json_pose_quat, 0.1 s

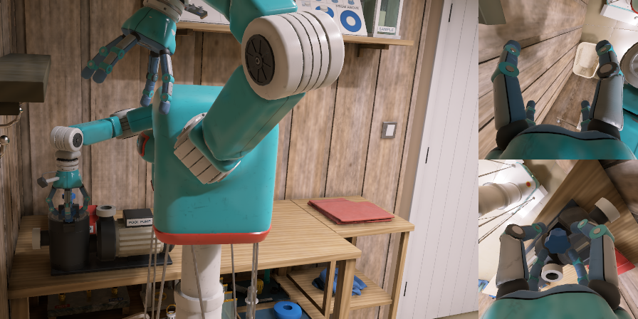R 357 -280 212, -1 0 -100, 10 -100 0, 54, tips 0 -33 123, 33 0 123, 0 34 123, -34 0 123. L 176 329 633, 40 14 -91, -43 -84 -32, 126, tips 0 73 123, 73 0 123, 0 -73 123, -73 0 123. Base. Camera 147 1075 709, -20 -95 -23, -98 19 6
{"right": {"position": [0.357, -0.280, 0.212], "rotation": [0.000, -0.999, -0.048, 0.003], "gripper": 0.054, "thumb": [0.000, -0.033, 0.123], "index": [0.033, 0.000, 0.123], "middle": [0.000, 0.034, 0.123], "ring": [-0.034, 0.000, 0.123]}, "left": {"position": [0.176, 0.329, 0.633], "rotation": [0.123, -0.943, 0.253, -0.179], "gripper": 0.126, "thumb": [0.000, 0.073, 0.123], "index": [0.073, 0.000, 0.123], "middle": [0.000, -0.073, 0.123], "ring": [-0.073, 0.000, 0.123]}, "base": [0.000, 0.000, 0.000]}

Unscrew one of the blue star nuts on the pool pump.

{"right": {"rotation": [0.003, -0.999, -0.045, 0.002], "middle": [0.000, 0.033, 0.123]}}
